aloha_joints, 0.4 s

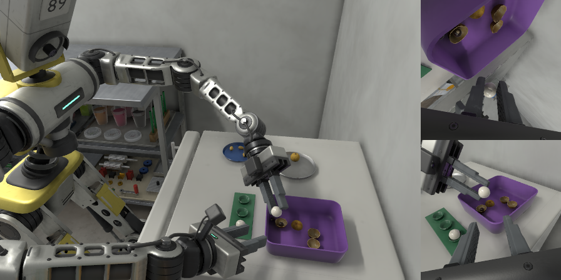R joints 93 56 -108 84 -17 23 -87, 611 -197 935, 59 72 -37, 80 -57 16, 38. L joints 90 7 -102 51 -34 24 66, 654 -113 944, 42 -81 -42, 61 -9 79, 19. Torso joints 330. Base. Camera 651 -635 1467, -22 80 -56, 97 24 -3
[1.563, 0.114, -1.785, 0.884, -0.591, 0.411, 1.146, 0.17, 1.626, 0.975, -1.888, 1.474, -0.297, 0.393, -1.520, 0.34, 0.330, 0.000, 0.000, 0.000]

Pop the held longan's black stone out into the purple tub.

[1.659, 0.140, -1.834, 0.956, -0.736, 0.542, 0.923, 0.15, 1.627, 0.975, -1.889, 1.474, -0.297, 0.393, -1.520, 0.34, 0.330, 0.000, 0.000, 0.000]
